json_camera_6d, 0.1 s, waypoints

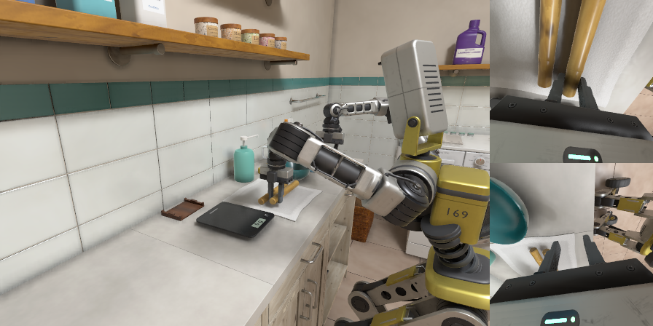R 346 -10 1192, -8 99 12, 89 13 -44, 44. L 114 130 1040, 1 96 29, 84 15 -52, 27. Base. Camera 463, -1 -96 -29
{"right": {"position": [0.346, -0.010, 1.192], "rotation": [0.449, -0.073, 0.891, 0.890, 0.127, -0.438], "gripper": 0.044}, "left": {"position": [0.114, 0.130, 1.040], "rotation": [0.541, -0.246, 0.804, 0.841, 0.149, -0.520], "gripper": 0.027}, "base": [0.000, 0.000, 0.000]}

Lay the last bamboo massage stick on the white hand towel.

{"right": {"position": [0.343, -0.001, 1.200], "rotation": [0.515, -0.049, 0.856, 0.852, 0.137, -0.505], "gripper": 0.044}, "left": {"position": [0.113, 0.142, 1.043], "rotation": [0.539, -0.251, 0.804, 0.842, 0.146, -0.519], "gripper": 0.000}, "base": [0.000, 0.000, 0.000]}
